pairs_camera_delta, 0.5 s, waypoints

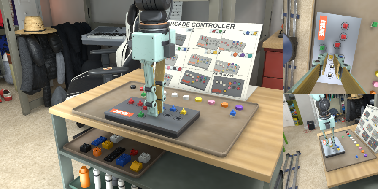R 44 40 898, 4 93 36, 56 -32 76, 23. Camera 418, -4 -93 -36

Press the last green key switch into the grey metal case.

position x=-1 y=-14 z=-3 rotation rx=-0.3 ry=+0.0 rz=-0.1 grip=-2
